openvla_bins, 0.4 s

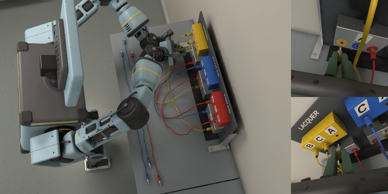R 177 -213 1472, 77 -16 61, 15 99 7, 11. L 184 -254 1638, 80 7 59, 19 92 -35, 11. Base. Camera 1553, -3 -36 -93

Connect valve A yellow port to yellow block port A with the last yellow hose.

142 125 131 130 126 124 0 128 128 128 128 128 128 1 128 128 128
